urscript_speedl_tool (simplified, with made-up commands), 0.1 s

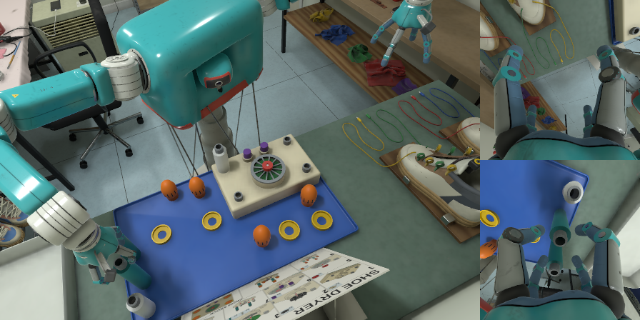R -343 636 221, 0 100 0, -100 0 8, 63, tips 0 -38 123, 38 0 123, 0 38 123, -38 0 123. L 381 486 708, 0 100 0, -72 0 -70, 126, tips 0 73 123, 73 0 123, 0 -73 123, -73 0 123. Base. Camera 1631, -7 80 60, 100 9 0

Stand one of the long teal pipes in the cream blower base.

right: speedl(in_tool([-0.001, 0.004, 0.126, 0.00, 0.00, 0.00]), a=5)
right: rq_move(138)
right: set_thumb([0.000, 0.033, 0.000])
right: set_index([-0.041, 0.000, 0.001])
right: set_middle([0.000, -0.041, 0.001])
right: set_ring([0.049, 0.000, -0.001])
left: speedl(in_tool([0.000, 0.000, 0.000, 0.00, 0.00, 0.00]), a=5)
left: rq_move(0)
left: set_thumb([0.000, 0.000, 0.000])
left: set_index([0.000, 0.000, 0.000])
left: set_middle([0.000, 0.000, 0.000])
left: set_ring([0.000, 0.000, 0.000])
set_base([0.000, 0.000, 0.00])
